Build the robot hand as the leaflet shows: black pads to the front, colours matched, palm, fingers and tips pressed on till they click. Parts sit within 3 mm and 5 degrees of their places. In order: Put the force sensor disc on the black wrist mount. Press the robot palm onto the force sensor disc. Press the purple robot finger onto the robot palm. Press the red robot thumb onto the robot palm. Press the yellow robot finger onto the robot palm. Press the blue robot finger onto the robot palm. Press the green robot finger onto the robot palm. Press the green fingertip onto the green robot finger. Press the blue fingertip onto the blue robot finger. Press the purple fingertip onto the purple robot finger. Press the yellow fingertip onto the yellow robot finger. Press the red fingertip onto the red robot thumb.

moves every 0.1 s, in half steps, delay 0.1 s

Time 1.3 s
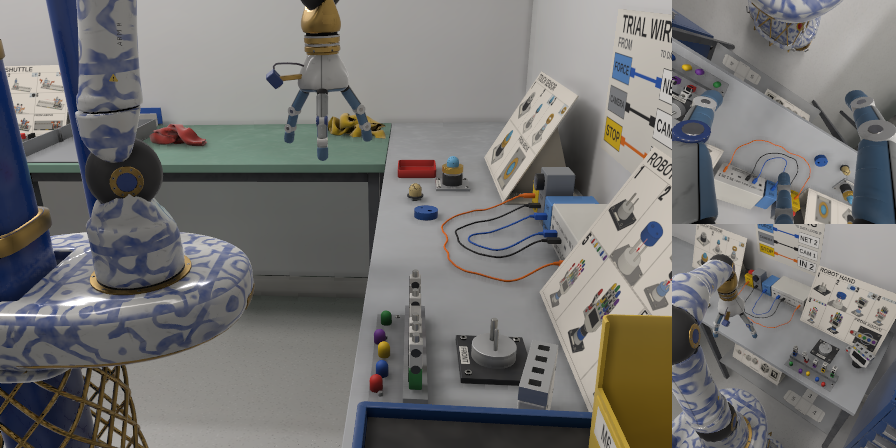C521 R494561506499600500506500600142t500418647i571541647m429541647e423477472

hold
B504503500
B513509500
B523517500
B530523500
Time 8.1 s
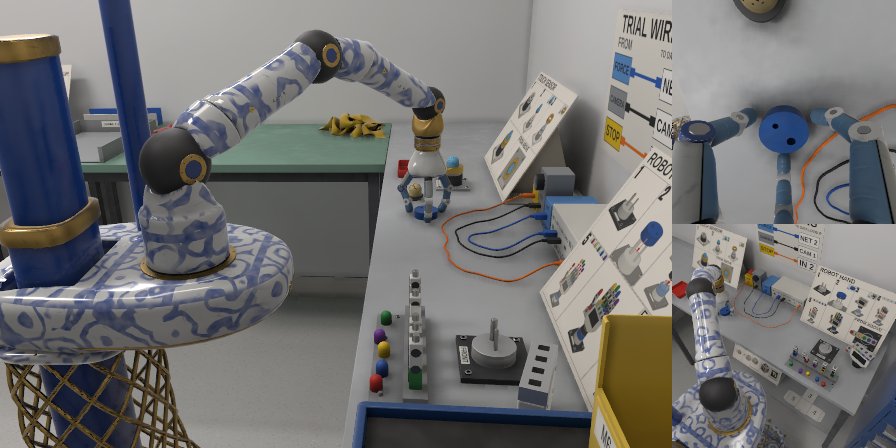C521 R549623580500600500584500445068t500458646i536521647m463521647e490528533

Rt500505500i495497500m505497500
Rt500505500i495497500m505497500
Rt500505500i495497500m505497500
Rt500500501i495497500m505497500
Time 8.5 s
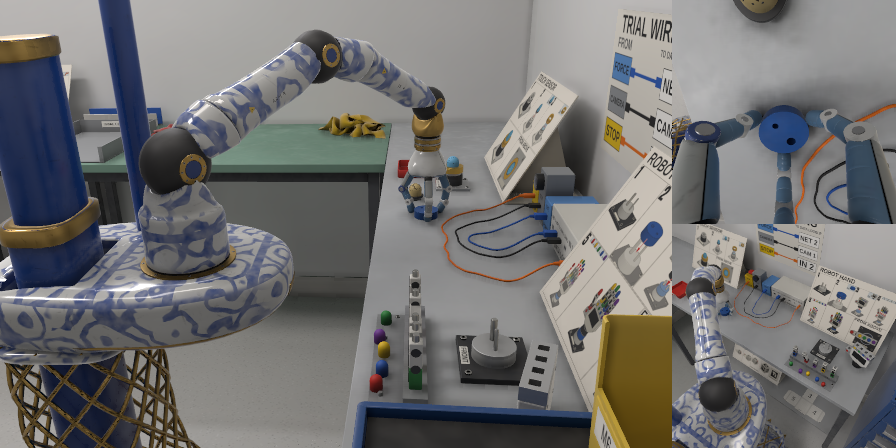C521 R549623580500600500584500445057t500464647i531518647m469518647e490528533

Rt500499500i500500499m505497500
Rt500507498i491495497m508495497
Rt500523492i474485488m524486488
Rt500535484i460477475m537479475
Rt500537481i457475470m541477471
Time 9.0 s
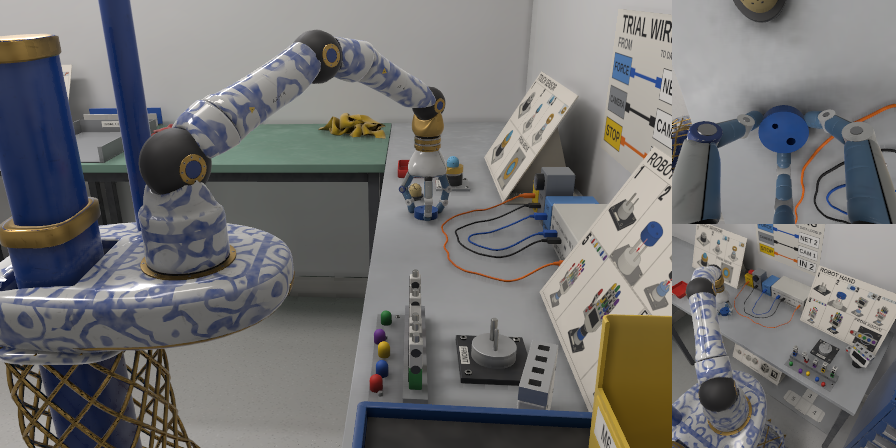C521 R549623580500600500584500445051t500465647i529517646m473516646e490528533

hold
Ri458474470
Rt500535483i458473470
hold
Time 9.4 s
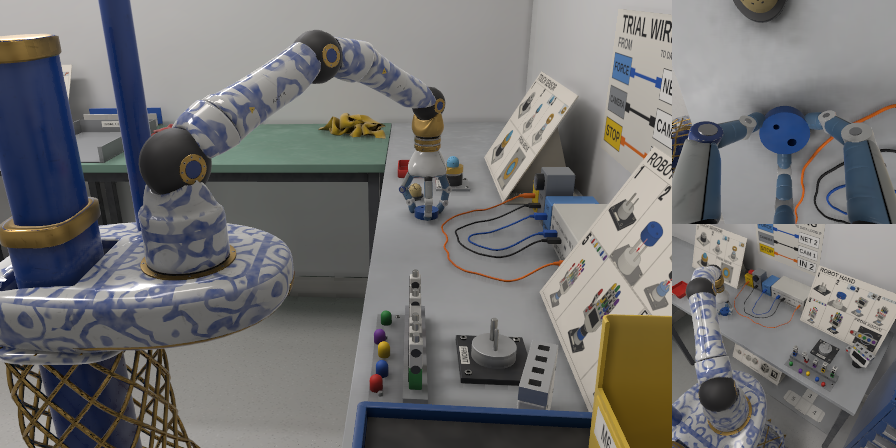C521 R549623580500600500584500445049t500468646i528518646m474516646e490528533

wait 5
R499476498500494500500
R499454498500488500500
R499440490500478500500
R500440477500468500500
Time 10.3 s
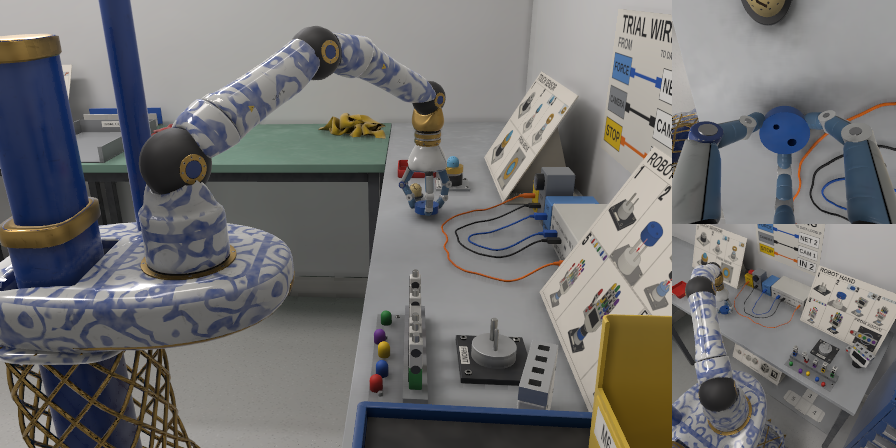C521 R549618580500600500586500449049t500468646i528518646m474516646e490525532

R501450458500464500500
R501464444500462500500
R502480427500462500500
R504490418500464500500
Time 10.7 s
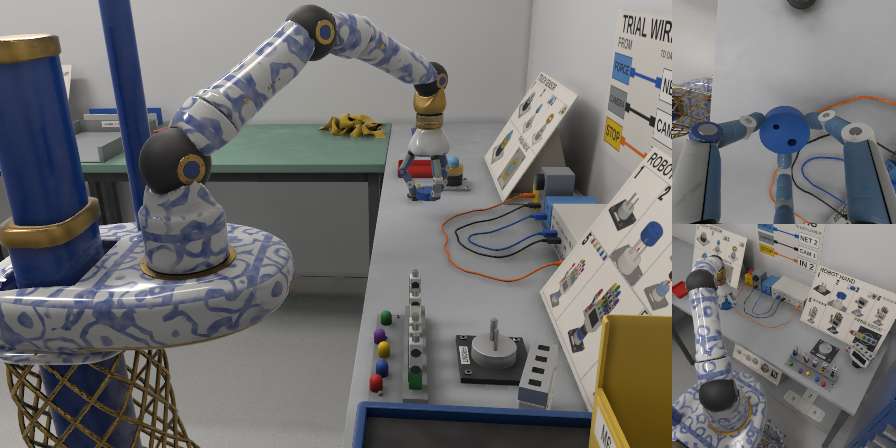C521 R549608571500600500596500472049t500468646i528518646m474516646e488515526

R502494412498462501500i459472470
R502494410498462501500
R502494412498464501500
R502494412498464501500
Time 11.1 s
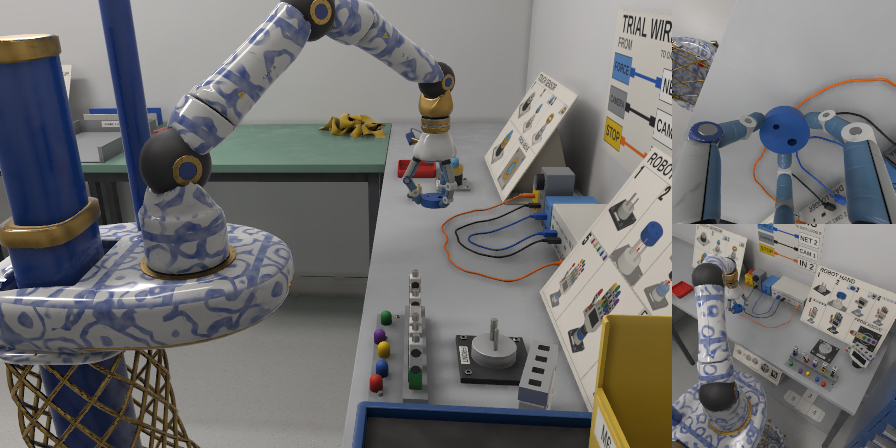C521 R550607556500600500600500497048t500467646i529518646m474516646e488506514

R502496412498462501500
R502496410499462502500
R502494410500462500500
R502494412500462500500
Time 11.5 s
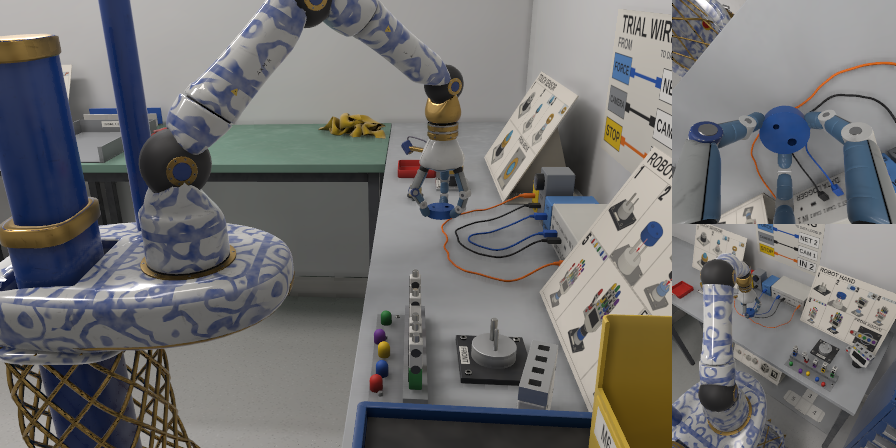C521 R550606534500600500596500528048t500467646i529517646m474516646e488500503

R502496412498462501500
R502496412498464501500
R502496410498464501500
R502494410498462501500
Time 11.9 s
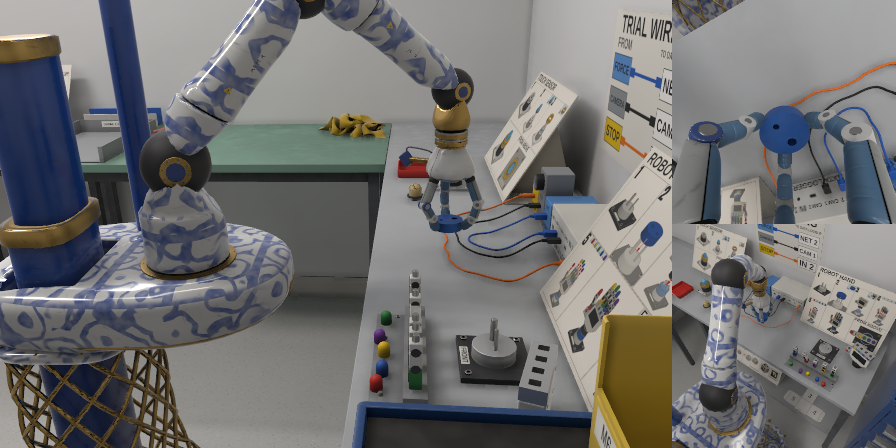C521 R551605516500600500585500553048t500467646i529517646m474516646e487497492

R502496410498462501500
R504494412500462500500
R502494412500462500500
R502496410498462501500
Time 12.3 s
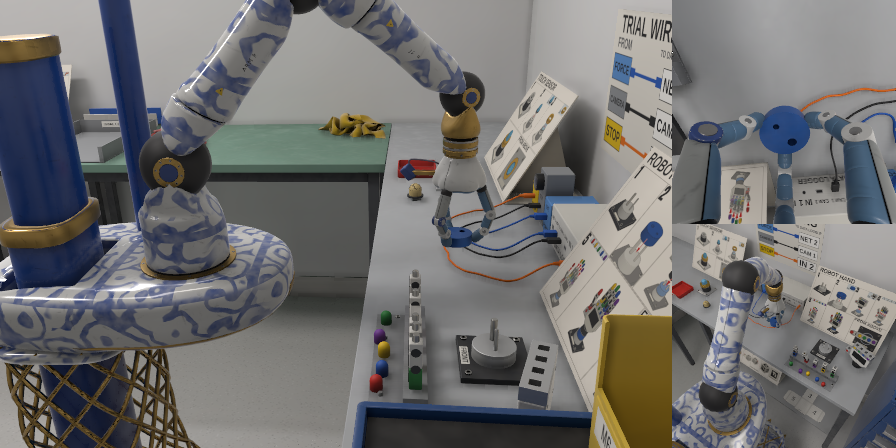C521 R552604497500600500567499575048t500467646i529517646m474516646e486495482

R502496410498462501500
R502496410498462501500
R502496412498464501500
R502496410498464501500
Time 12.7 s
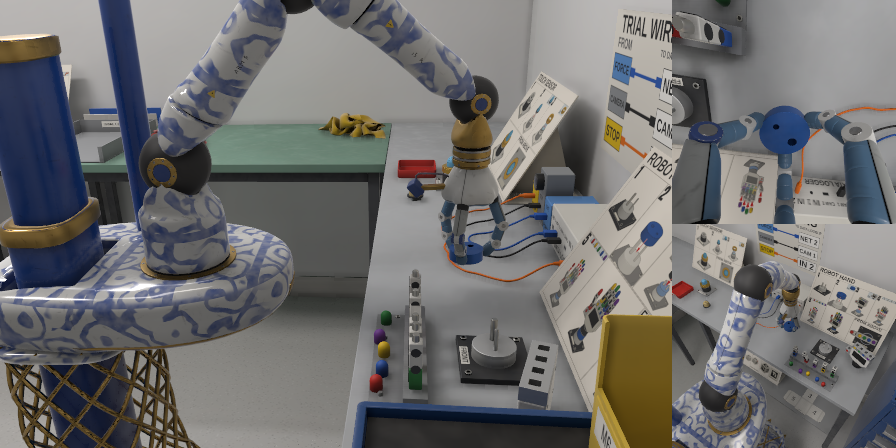C521 R552604478500600500543500590049t500467646i529517646m474516646e485494472

R502494410500462500500
R502494412500462500500
R502494412498462501500
R502496412498462501500
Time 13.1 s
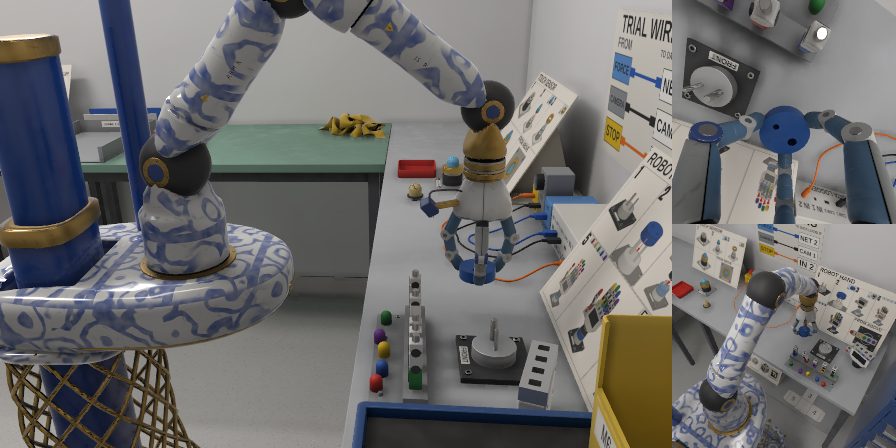C521 R553603459500600500516500599049t500467646i529517646m474516646e484496462

R502496412500464500500
R501496413499464498500
R500500427498470499500m539475472
R501504444498476501500
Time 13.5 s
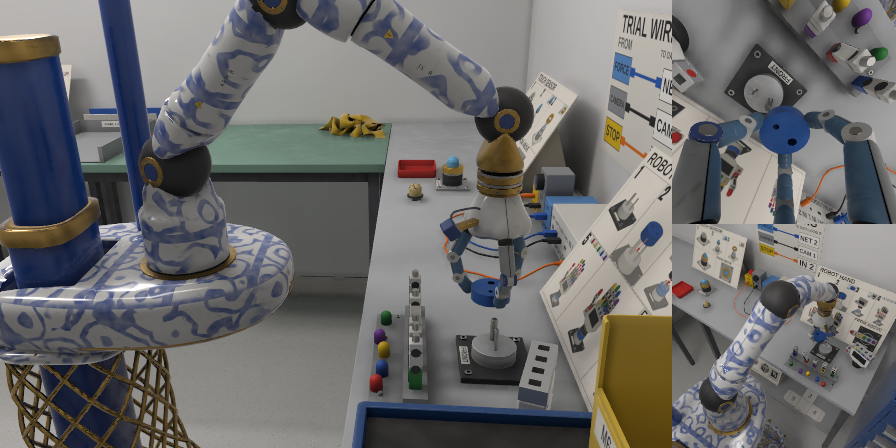C521 R553602440500600500489500599049t500467646i529517646m474516646e484499453

R503508466500484500500
R501506483
R498504494
hold
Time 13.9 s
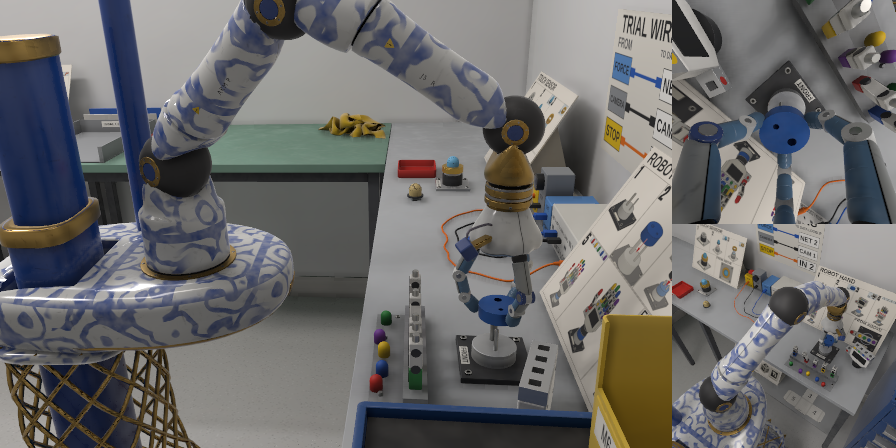C521 R554603432500600500477500597048t500467646i529517646m474516646e484501448

hold
hold
R499502502
R497506503
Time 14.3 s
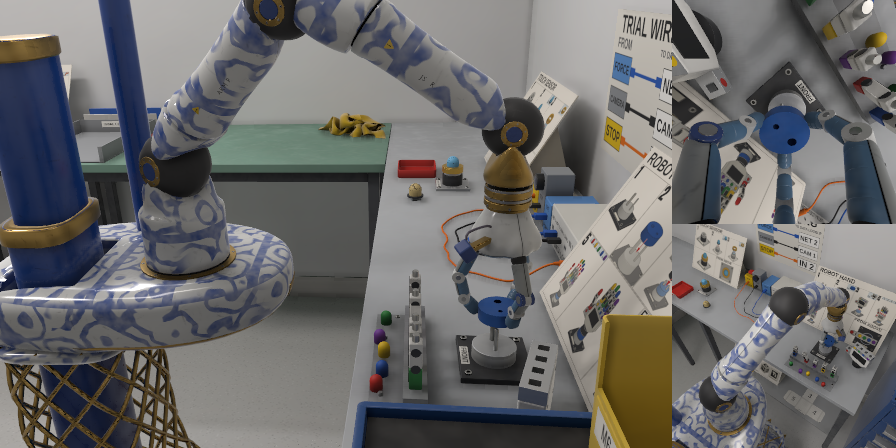C521 R554604431500600500477500597048t500467646i529517646m474516646e484501448

R497508505
R497508505i458472469m538476473
R499508502
R498508501
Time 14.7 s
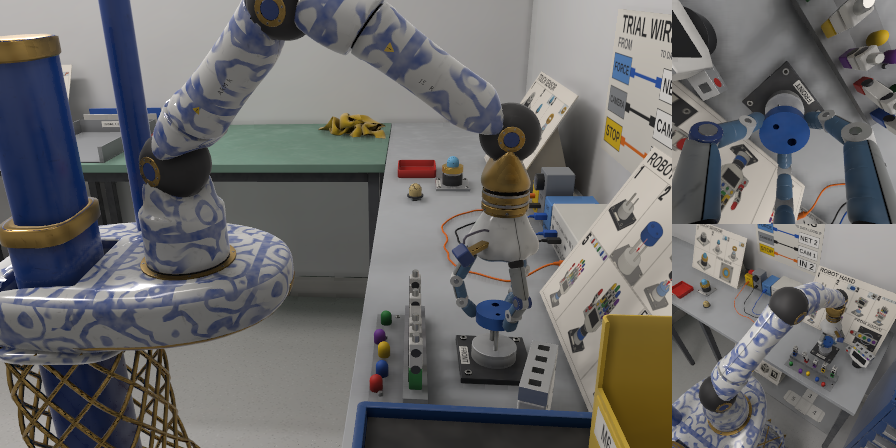C521 R553606432500600500477500597048t500467646i529517646m474516646e485501448

R500510500
R500510500
hold
hold
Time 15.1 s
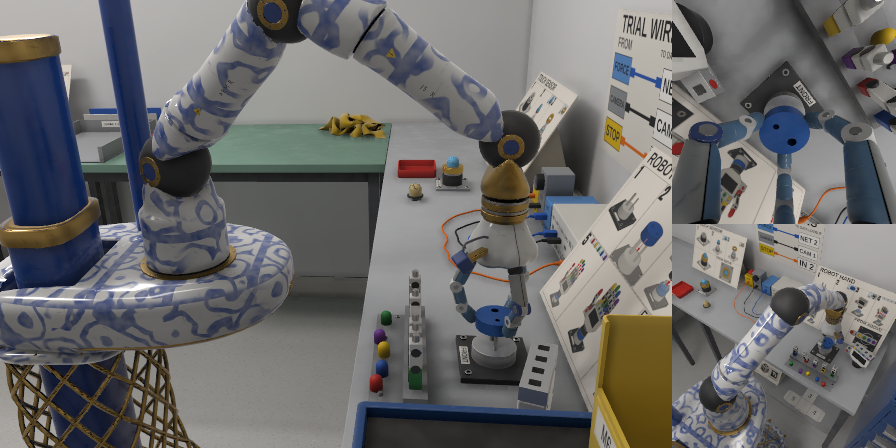C521 R553608432500600500477500597048t500467646i529517646m474516646e485502448

hold
R500512500
R500524500
R500528500
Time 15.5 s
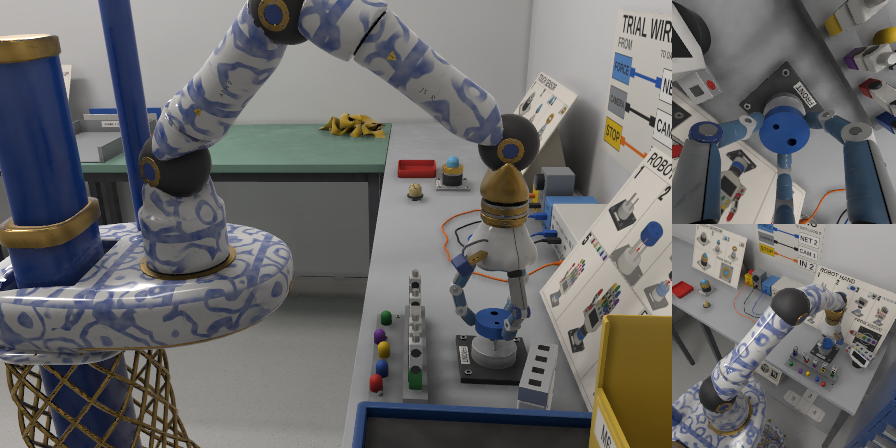C521 R553609432500600500477500597048t500467646i529517646m474516646e486503447

R500526500
R500520500500502500500
R500512500
hold
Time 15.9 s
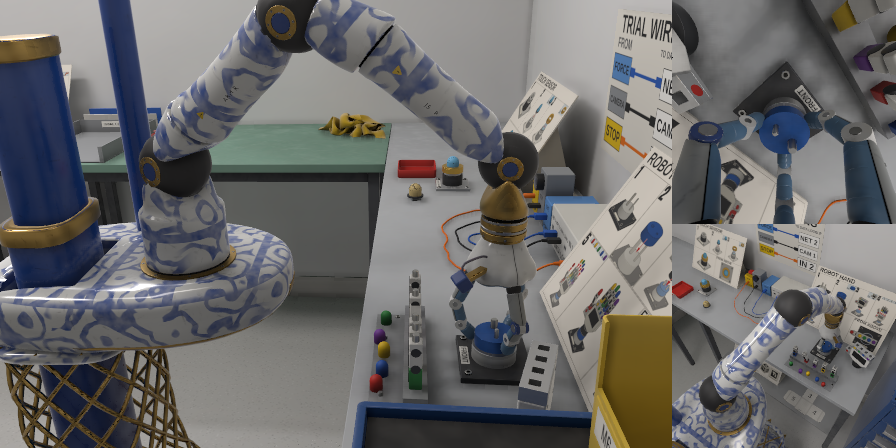C521 R553615432500600500478500597048t500467646i529517646m474516646e488505446

hold
Rt500527489i466477480m530481483
Rt500510497i487491496m511493496
R500498500t500499500i500500501m500500501
Rt500499500i501501500m499501500
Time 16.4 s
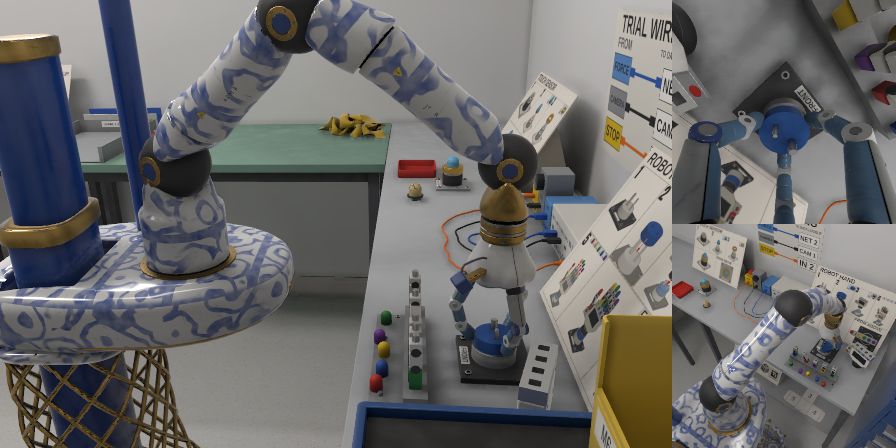C521 R553615432500600500478500598050t500466646i529517647m473516646e488505446

Rt500499500i501501500m499501500
Rt500499499i501501499m499501499
Rt500495500i504502500m494503500
Rt500491500i507503500m491505500
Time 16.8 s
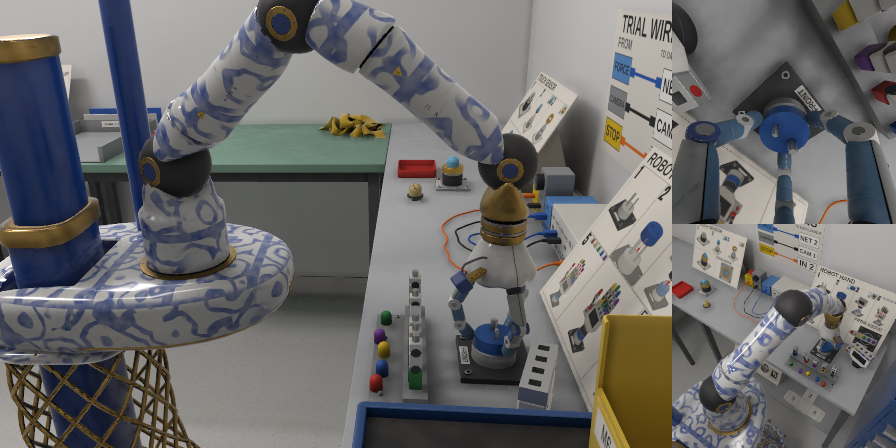C521 R553615432500600500478500598055t500464646i531519647m471517646e488505446

Rt500493501m492504500
Rt500497501i503501500
R500490500
R500474500t500501500
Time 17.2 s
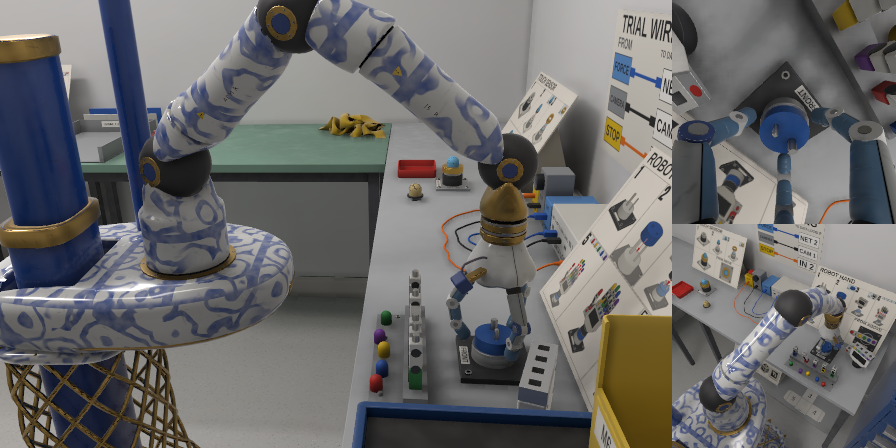C521 R553615432500600500478500598070t500456647i537522647m463521646e488505446

R499452498500506500500t500495500i504503500m496502500
R498432494500516500500
R498426480500524500500i504502500
R499432459500532500500m498501500
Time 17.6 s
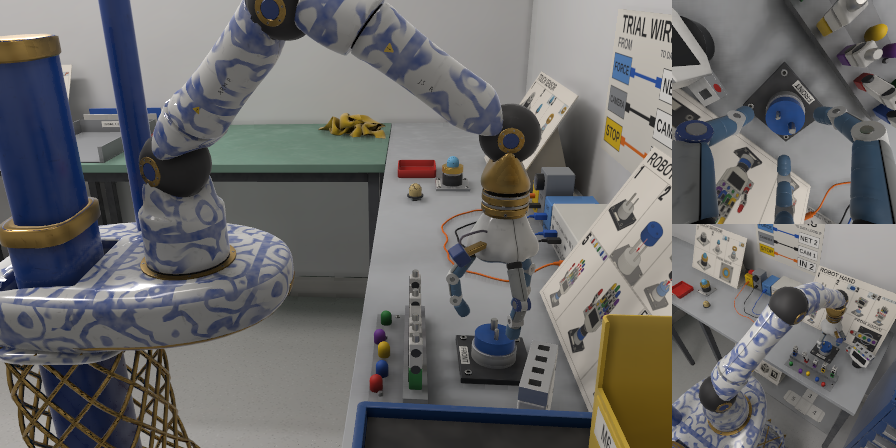C521 R553606432500600500483500599076t500453647i539523647m460523646e485501448

R500448434500534500500
R500462417501534502500
R498472405501534502500
R499478401500534500500
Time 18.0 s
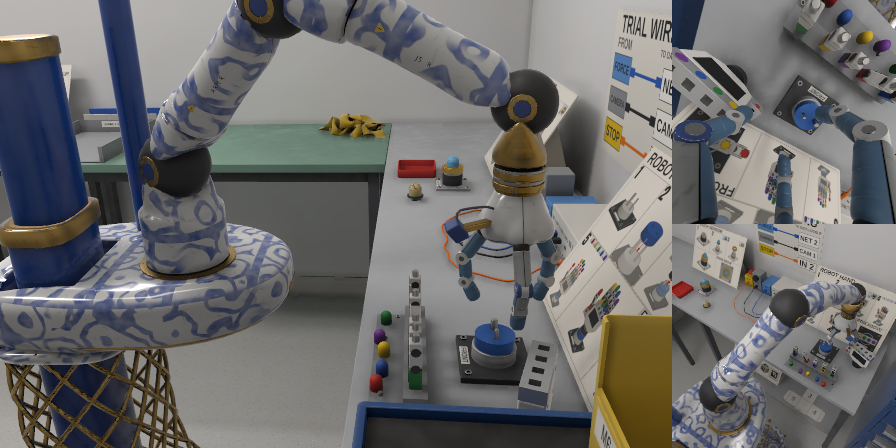C521 R553593417500600500510500599079t500452647i541524647m459524646e483501446

R499480401499534498500
R498482403500532500500
R497492416498528501500
R499510436498522499500
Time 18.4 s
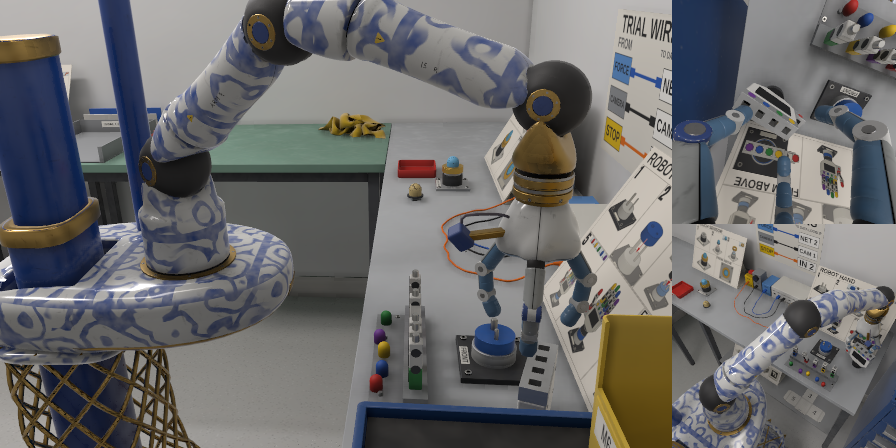C521 R553589396500600501534500594079t500452647i541524647m459524646e485508438

R499518461498514499500
R499516482
R501508496
R500504500500500500500
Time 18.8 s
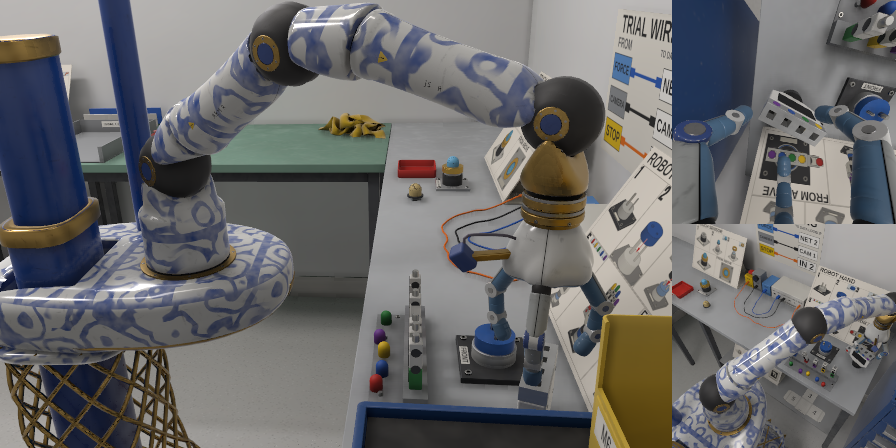C521 R553592388500600500542500591079t500452647i541524647m459524646e487514434

hold
hold
hold
R502516501
R502532501
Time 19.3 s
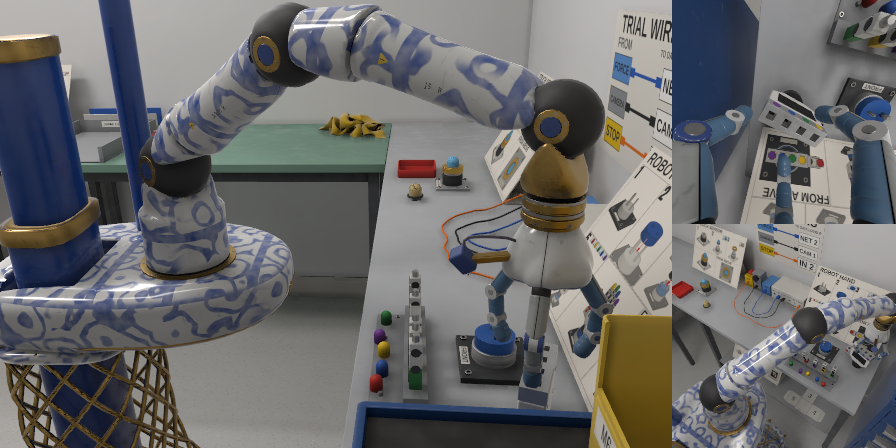C521 R553593388500600500542500591079t500452647i541524647m459524646e487514434

R502538501
R502530499
R500522500
R500514500
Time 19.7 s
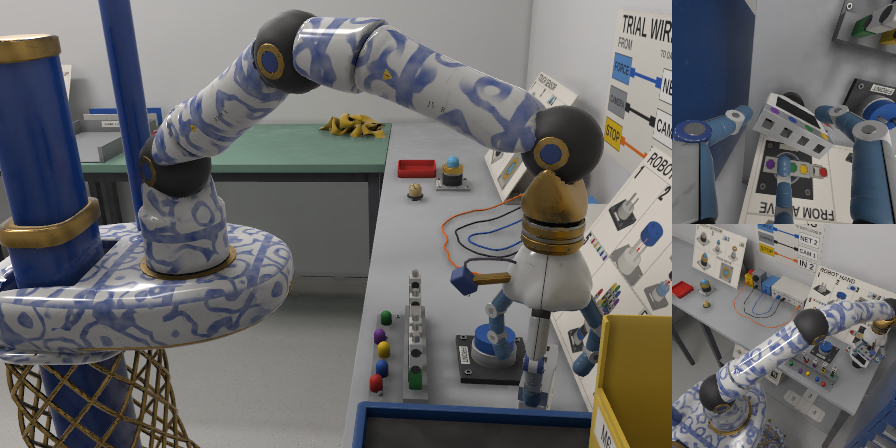C521 R553599389500600500542500591080t500452647i541524647m459524646e488516433

hold
hold
Rt500503500i497499500m502499500
Rt500505500i496498500m504498500
Rt500505500
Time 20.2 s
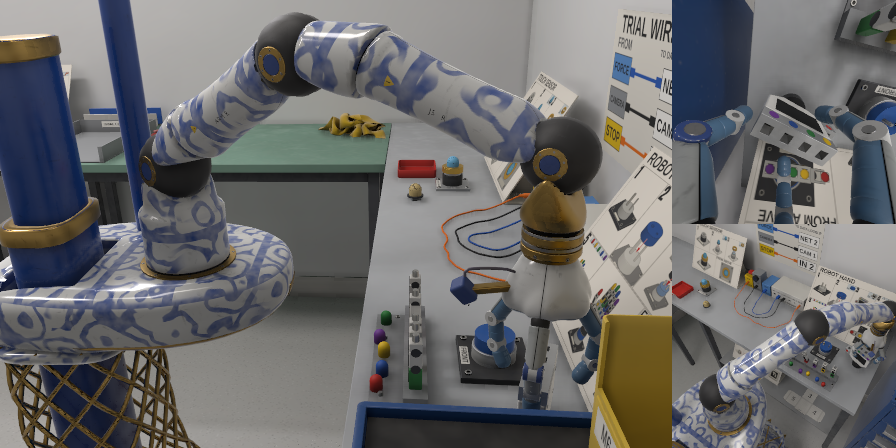C521 R553601389500600500542500591079t500452647i541524647m459524646e488517433

Rt500505500i496497500m504498500
Rt500505500i496497500m504498500
Rt500505500i495497500m504498500
Rt500502500i495497500m504497500
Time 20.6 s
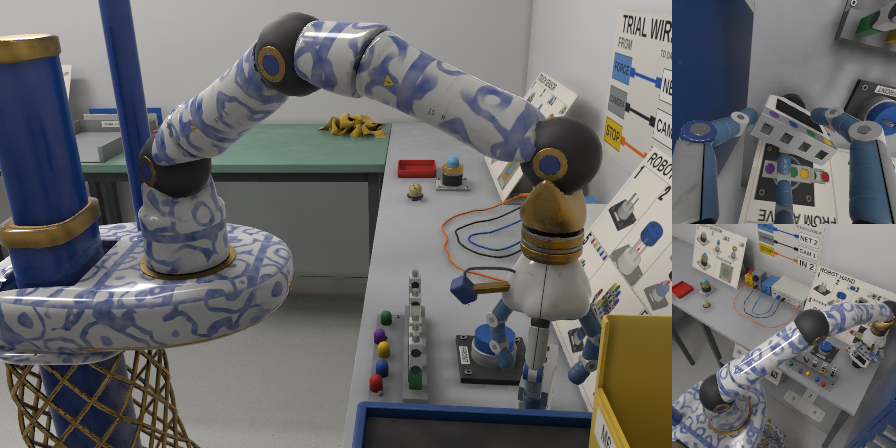C521 R553601389500600500542500591069t500458647i537521647m463522646e488517433

Rt500500499i495497500m504497500
Rt500499500i495497500m504497500
Ri495497500m504498500
Ri495497500m504498500
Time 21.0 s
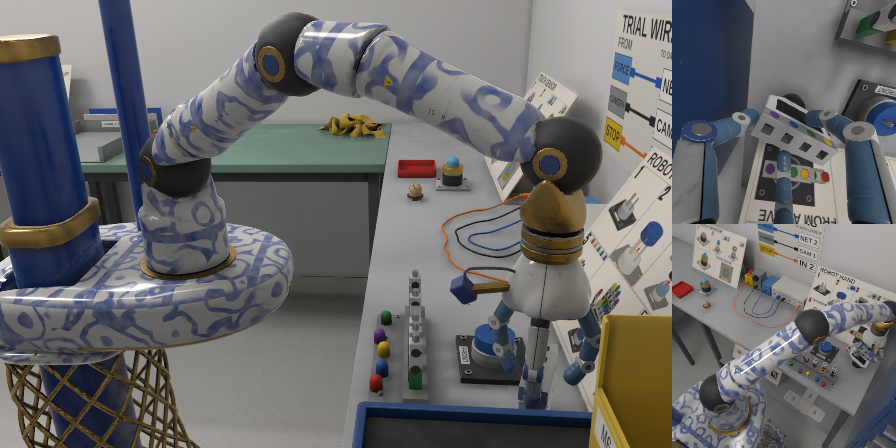C521 R553601389500600500542500591060t500459647i531517647m468518646e488517433

Ri495497500m504498500
Ri495497500m504498500
Ri495497500m504498500
Ri495497500m504498500
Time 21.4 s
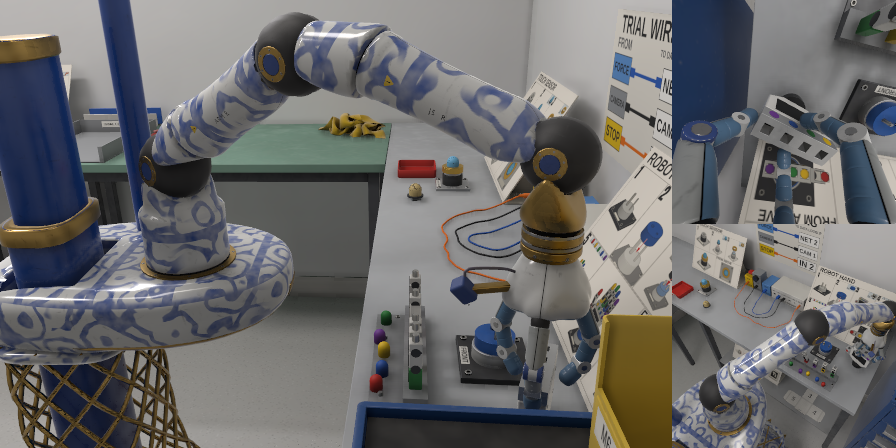C521 R553601389500600500542500591053t500458647i526515647m472516646e488517433

Ri495497500m504498500
Ri499500499m504498500
R500500500m504498500
Ri500500499m504498500
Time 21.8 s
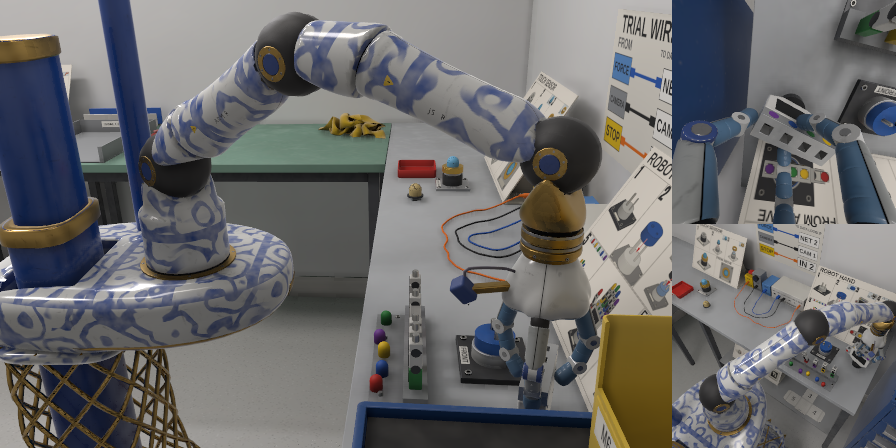C521 R553601389500600500542500591047t500458647i522512647m476514646e488517433

Rm504497500
Rt500507498i492496497m507496497
Rt500522493i475486486m523487486
Rt500535486i463479472m536480472
Rt500537484i460478467m538478468
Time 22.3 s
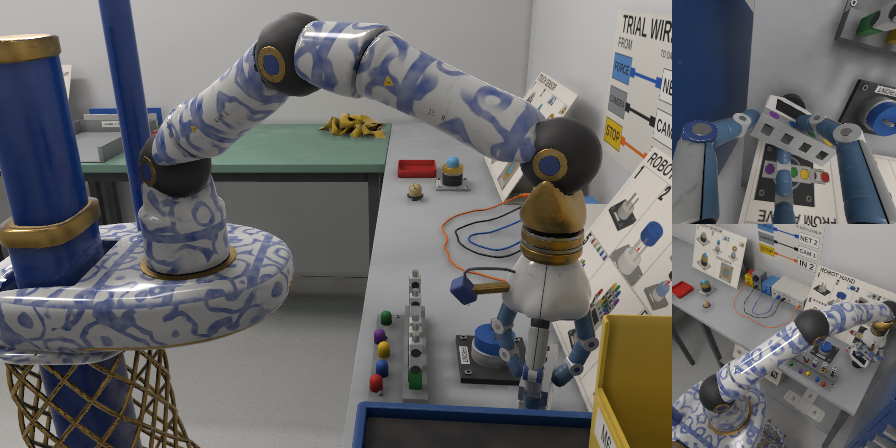C521 R553601389500600500542500591041t500462646i521511646m480511646e488517433

Rt500535485i461478468
hold
Rm538478469
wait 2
R499474502500498500500
R498448509500494500500
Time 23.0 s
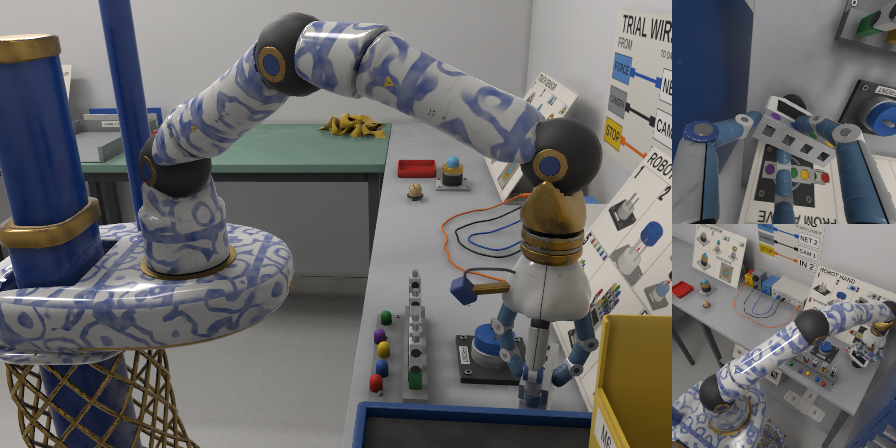C521 R553602389500600500542500591038t500464645i520511645m481511645e488517433

R499434540500486500500
R500434573500480500500
R498442596500478500500m538480469
R495452603502478499500
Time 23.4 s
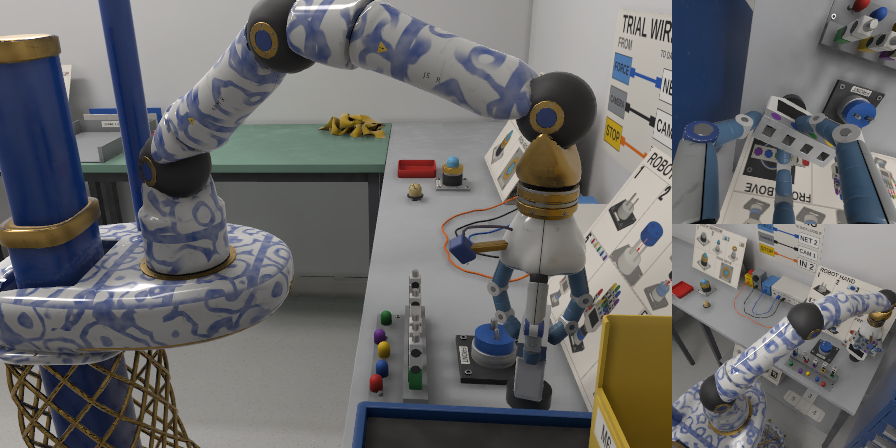C521 R553590396500600499534501594038t500464645i520511645m481511645e485508438

R497458607502478499500
R498462604502478501500
R499478592502480501500
R499496571502486501500
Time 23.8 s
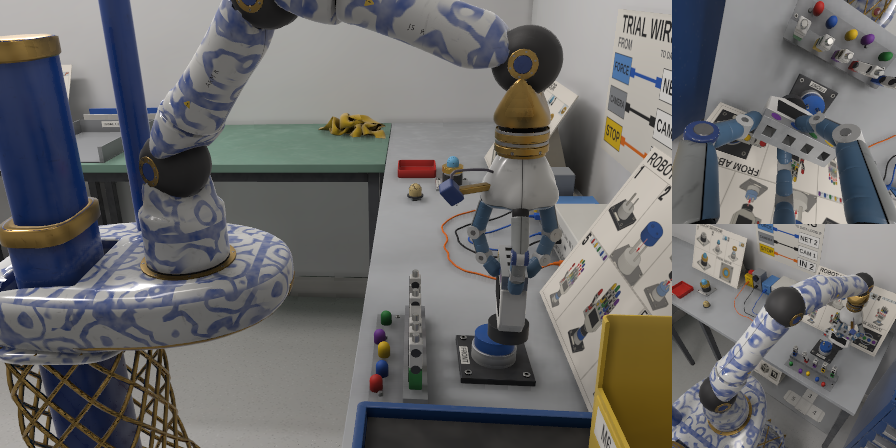C521 R553581418501600499518501598038t500464645i520511645m481511645e479497449

R499508540502492501500
R500510515
R499508502t500532486i460479468m539480469
hold
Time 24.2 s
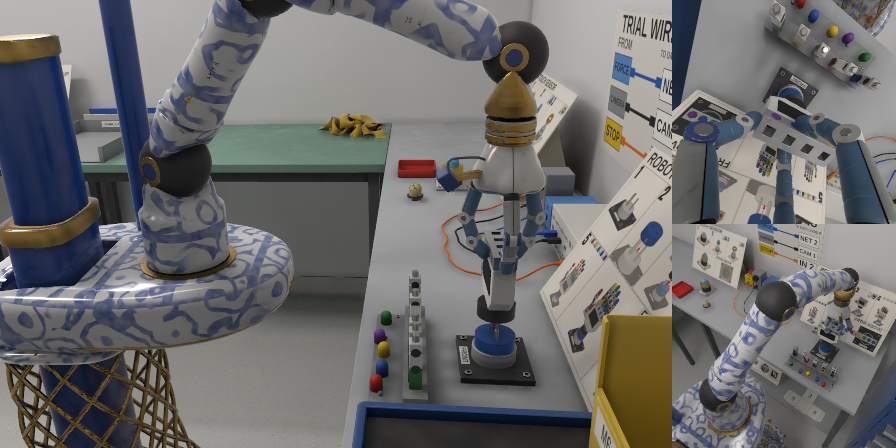C521 R552582428500600500511500599038t500464645i520511645m481511645e478495452

hold
hold
R501500498
R501504498502500501500
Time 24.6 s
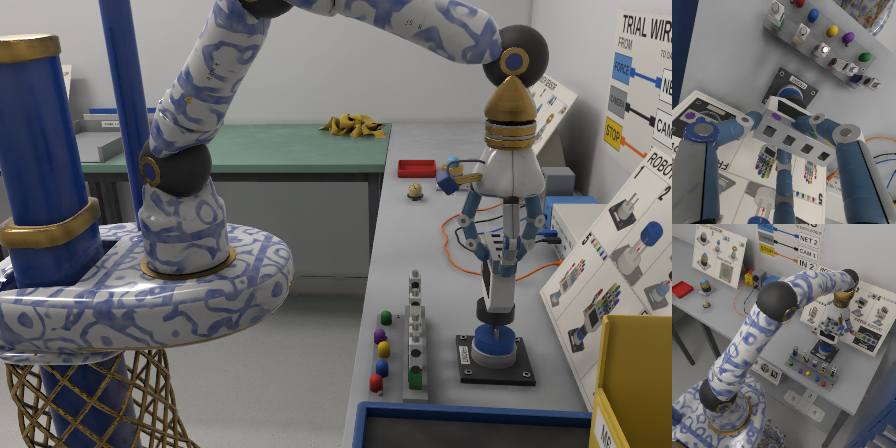C521 R552583428500600500511500599038t500464645i520512645m481512645e478495452

R501508498504502501500
R501508498
R501508498
R500506500
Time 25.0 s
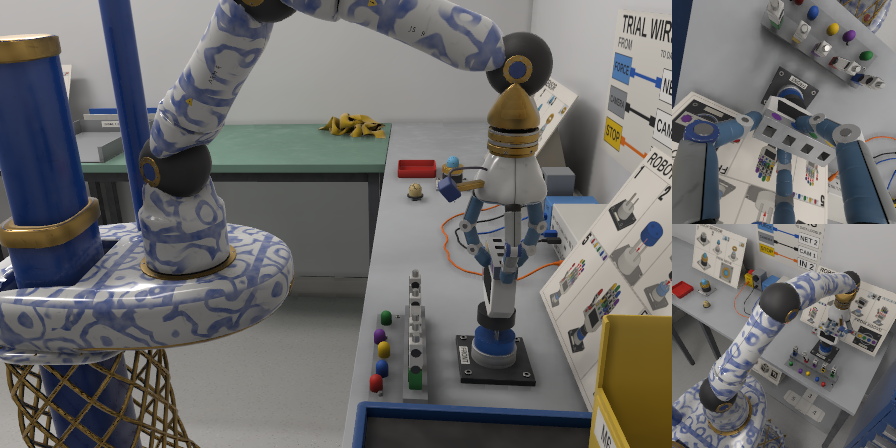C521 R553585428499600502512498599038t500464645i520512645m481512645e479496451

R500508500
R500508500
hold
hold
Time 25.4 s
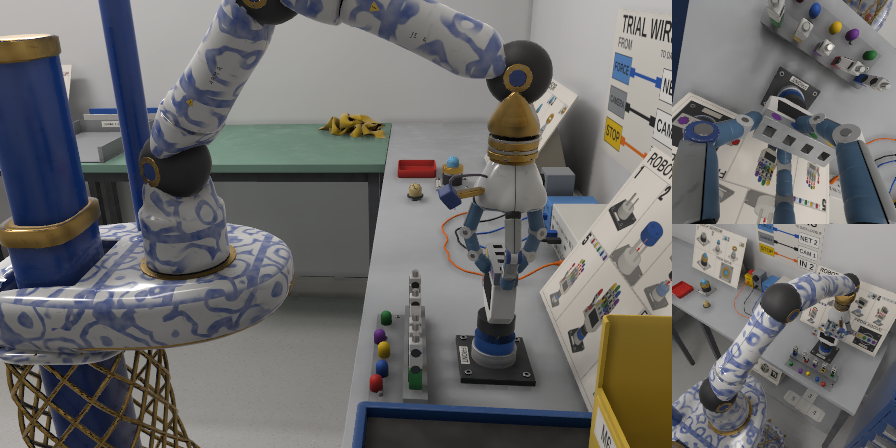C521 R553587428499600502512498599038t500464645i520512645m481512645e480497451

hold
R500506500i460479468m539481468
R500516500
R500520500
R500518500
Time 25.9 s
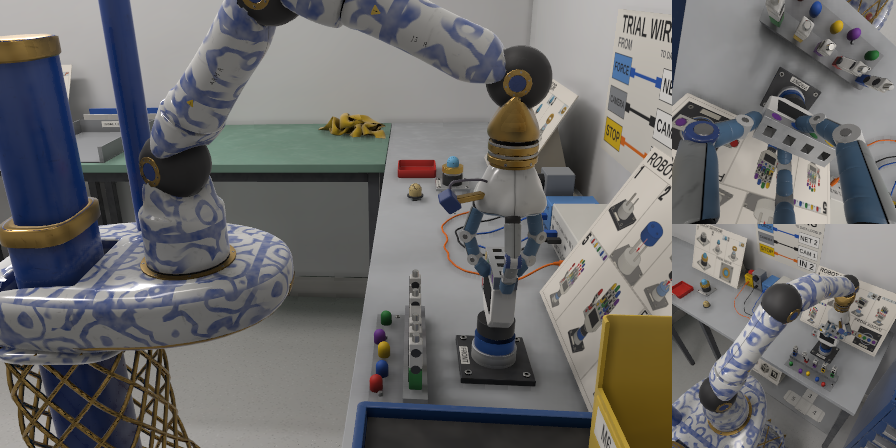C521 R553589428499600502512498599038t500464645i520512645m481512645e481497450

R501524502
R501530502
R501530502t500532486i461478469m537478470
hold
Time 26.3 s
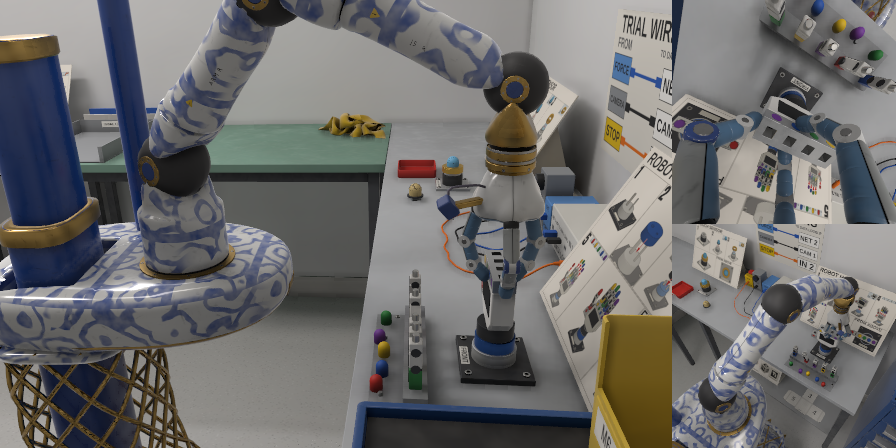C521 R553590428500600501512499599038t500465645i520512645m482512645e481497450

R502518501
R502506501
R501498504
R501490504
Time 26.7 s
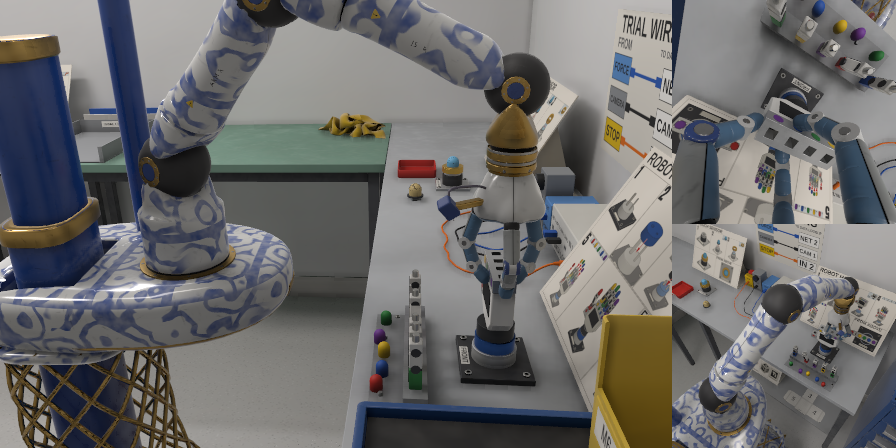C521 R553590427499600501512499599035t500467644i521508645m482508644e481497450

R501490504
hold
hold
Rt500516495i477490488m521490488
Rt500501500i499500500m501500500
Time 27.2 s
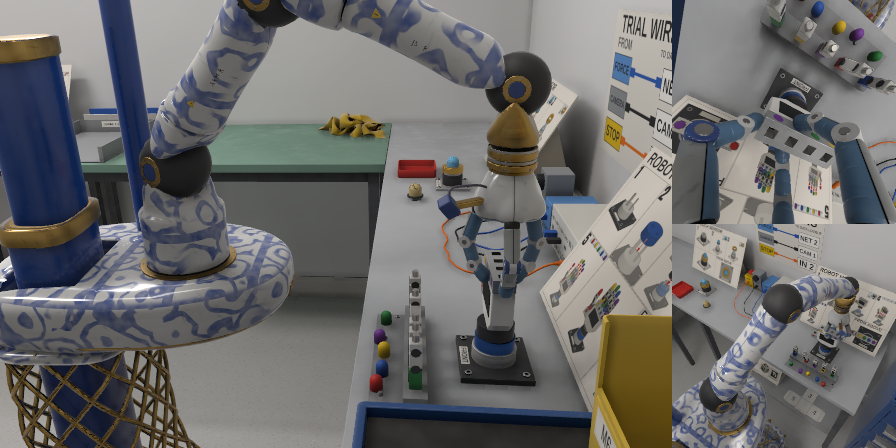C521 R553590427499600502512499599035t500467644i521508645m481508644e481497450

Rt500499500i501500500m499500500
Rt500499500i501501500m499501500
Rt500500499i501501499m499501499
Rt500499499i501502499m499502499
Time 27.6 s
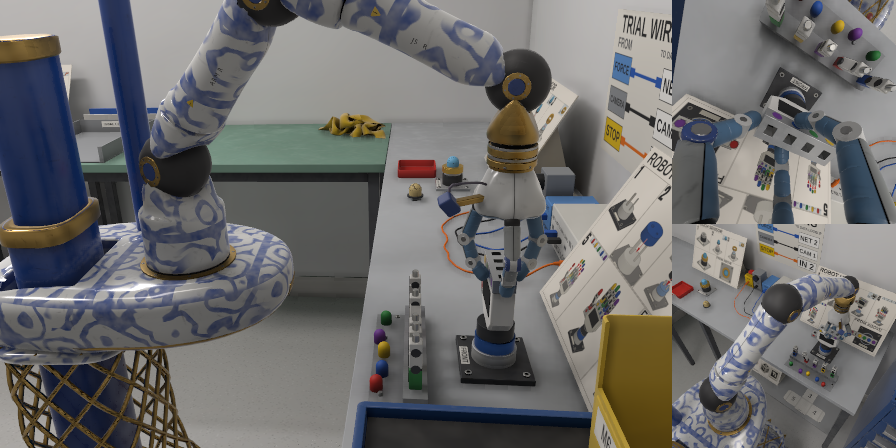C521 R553589427499600502512498599040t500463645i523509646m479509645e481497450

Rt500492500i511509500m488509500
Rt500484501i519515500m482513501
Rt500484502i515512501m484511502
Rt500493501m490507501
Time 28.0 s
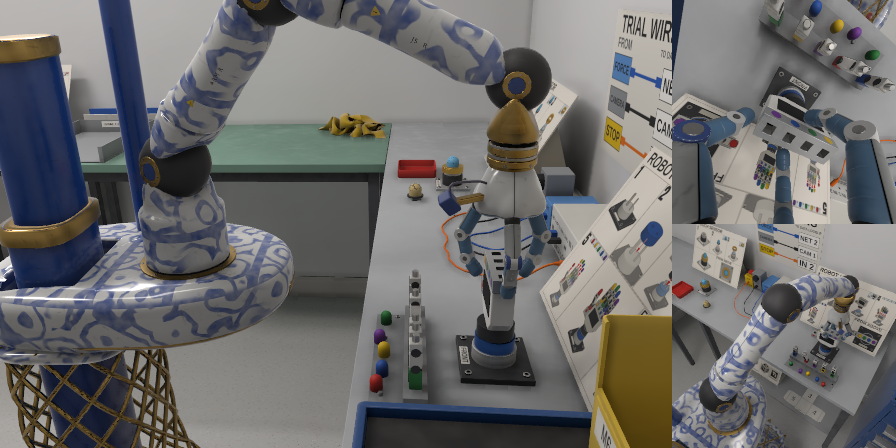C521 R553589428499600502512498599068t500451645i535519646m467518646e481497450

R500496500t500502501i502502501
R500482500t500505500
R496464501501502502500t500503500i497499500m503499500
R480458502501510502500t500506500i492496500m508496500
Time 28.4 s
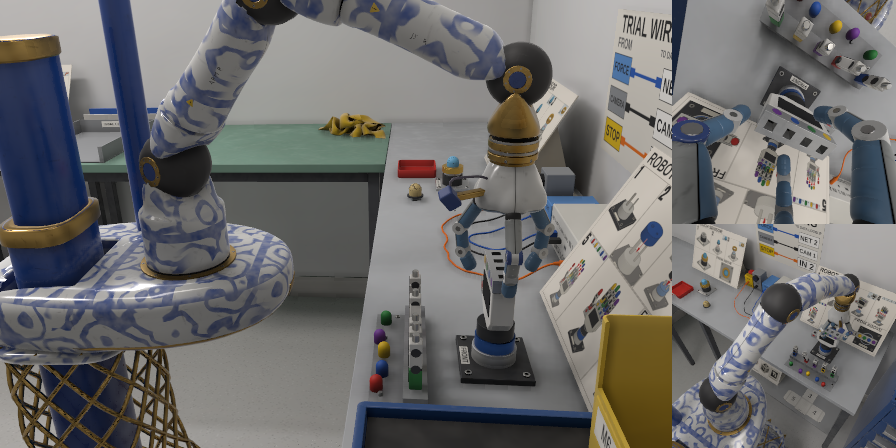C521 R553586428499600502512498599078t500450646i540523647m461522646e480497451

R462462504498518501500t500511500i489494500m510494500
R443476510498528501500t500512500i490494500m510494500
R431490515500534500500t500512500i489494500m510494500
R430512517500536500500t500512500i489494500m510494500
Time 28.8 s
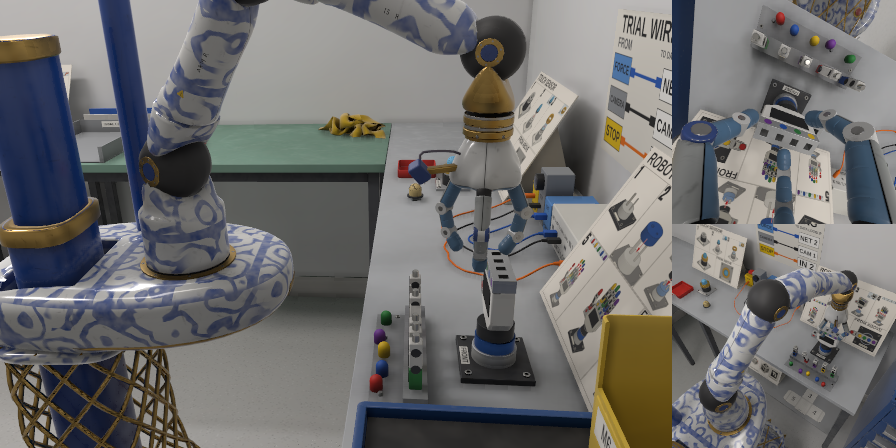C521 R544580429500600501528499596055t500461646i530517647m471517646e473491454

R430532517498538501500t500512500i489494500m510494500
R436554518498536501500t500512500i491494500m509495500
R445572517500532500500t500512500i495497500m505498500
R460574513500522500500t500505500i497498500m504498500
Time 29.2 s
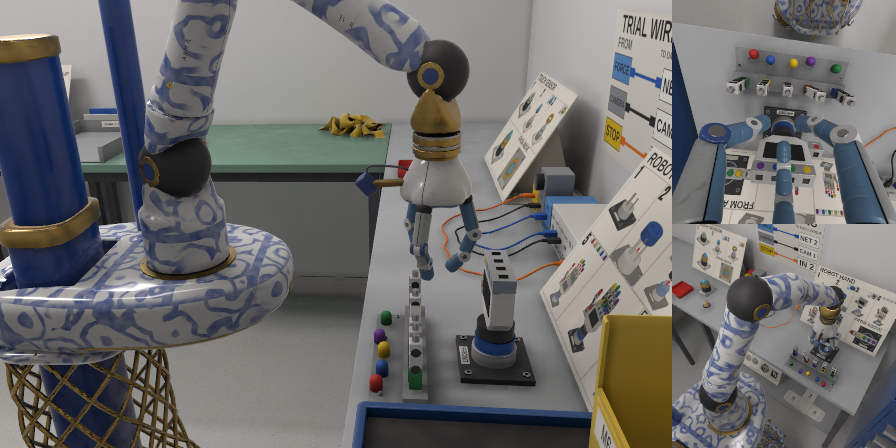C521 R529588433500600500552500585028t500476647i518510647m482510647e464485460

R477566508501512502500t500504500
R490546503501506502500t500504498i492495497m508495497
R498524501t500502500i499500500m501500500
R500508500
